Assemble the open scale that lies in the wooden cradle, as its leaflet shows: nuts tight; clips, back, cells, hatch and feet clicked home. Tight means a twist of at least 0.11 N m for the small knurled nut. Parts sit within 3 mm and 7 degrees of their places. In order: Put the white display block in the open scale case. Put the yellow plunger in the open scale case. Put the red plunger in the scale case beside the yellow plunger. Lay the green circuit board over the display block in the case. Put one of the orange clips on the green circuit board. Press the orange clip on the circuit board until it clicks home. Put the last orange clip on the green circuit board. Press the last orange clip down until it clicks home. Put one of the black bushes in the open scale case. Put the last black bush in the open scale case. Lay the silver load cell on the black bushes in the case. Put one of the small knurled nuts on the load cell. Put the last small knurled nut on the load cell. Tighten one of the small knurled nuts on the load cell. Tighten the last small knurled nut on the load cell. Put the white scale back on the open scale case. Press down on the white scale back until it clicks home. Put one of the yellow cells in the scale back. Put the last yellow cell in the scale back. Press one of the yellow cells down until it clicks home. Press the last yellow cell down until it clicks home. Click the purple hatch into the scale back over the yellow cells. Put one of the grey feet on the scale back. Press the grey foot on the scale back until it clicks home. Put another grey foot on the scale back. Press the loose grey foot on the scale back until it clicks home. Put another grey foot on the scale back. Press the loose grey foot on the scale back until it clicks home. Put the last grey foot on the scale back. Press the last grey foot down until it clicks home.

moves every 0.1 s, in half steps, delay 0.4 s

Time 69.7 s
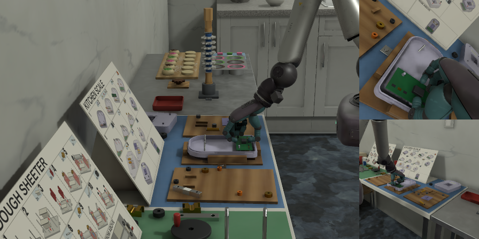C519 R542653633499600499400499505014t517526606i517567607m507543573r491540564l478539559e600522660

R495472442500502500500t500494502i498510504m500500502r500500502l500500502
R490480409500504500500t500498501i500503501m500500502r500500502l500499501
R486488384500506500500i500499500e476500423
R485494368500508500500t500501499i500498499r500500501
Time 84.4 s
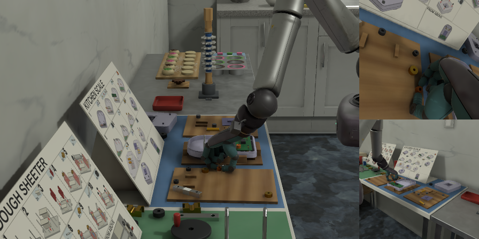C519 R523660600500600500413500549005t518532605i518559607m506543573r490541565l479539559e578534628

R502480502m500500497r500501497l500501498
R503462505m500500497l500501498
R508446515500498502500m500501499l500501499
R515436535500496502500t501502499m500501501r500501501
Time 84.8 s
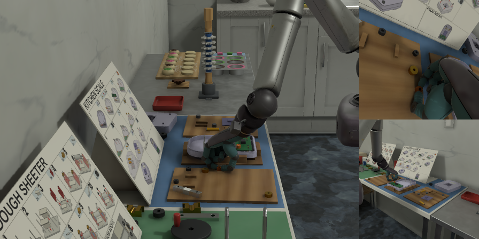C519 R523660600500600500413500549002t517534605i518558607m507543568r490540561l479539555e578534628

R525440561502492502500l500500501
R534454589502488502500i500498499
R542470608502486502500
R546484621502486502500e563462547
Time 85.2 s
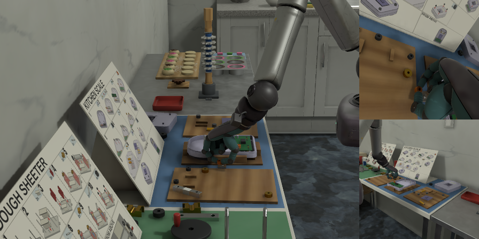C519 R524654601500600500413500549002t517534606i518557608m507544566r490541558l478540553e581531629

R549494623501486504500e557470548
R549500623501484504500
R547506613501484504500
R541512596502486502500t500502499m500499501l501500501
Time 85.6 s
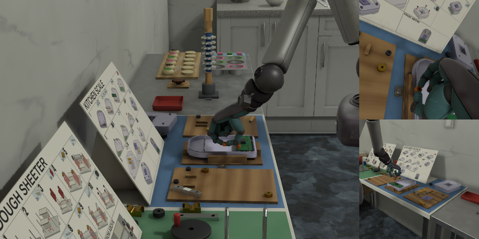C519 R529647616498600501410498543002t518534606i518558608m507544567r490542560l478540554e593523635

R531516570t500503499i501496499l501500500
R519520544m500500499
R511520522t500502499i500497499
R505512509500498500500m500501500
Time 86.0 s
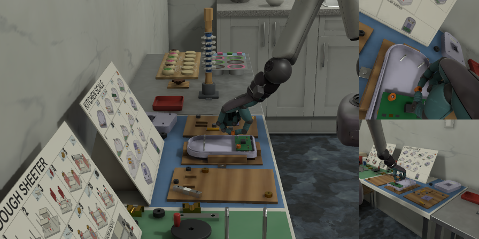C519 R536647636496600501406496535002t518534606i518558608m507544567r490542560l478540554e602518644

Rm500500501
Rl500500501
hold
hold
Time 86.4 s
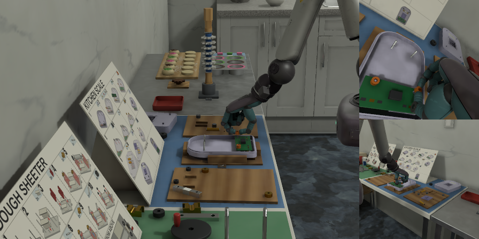C519 R539650643496600501405495532001t517534606i518557608m507544566r490542560l479540554e602519650

R502500502500500502500
R504500503
R504502503
R504504501
R502506500
R502506500
